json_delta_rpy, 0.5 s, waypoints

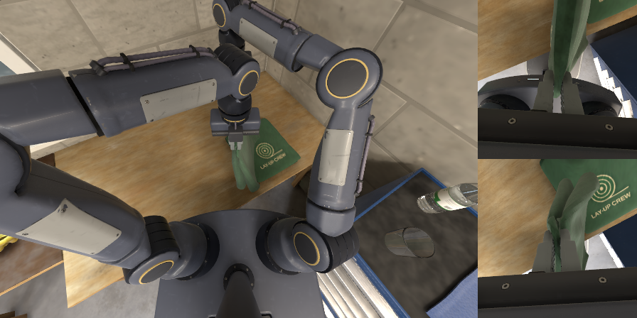R 539 -8 1173, 0 1 -100, 0 -100 -1, 7. L 313 -8 1173, 0 0 -100, 0 -100 0, 8. Base. Head -2 61. Camera 40 -6 1583, 48 -2 -88, -4 -100 0

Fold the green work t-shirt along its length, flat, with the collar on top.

{"right": {"position": {"x": -0.5, "y": 2.1, "z": 0.4}, "rotation": {"roll": -0.2, "pitch": 0.0, "yaw": -0.1}, "grip": 0.05}, "left": {"position": {"x": -0.5, "y": 2.1, "z": 0.3}, "rotation": {"roll": -0.1, "pitch": 0.0, "yaw": 0.0}, "grip": 0.05}, "base": {"forward": -0.5, "left": 0.0, "turn_left": 0.0}, "head": {"pan": -0.1, "tilt": 0.0}}
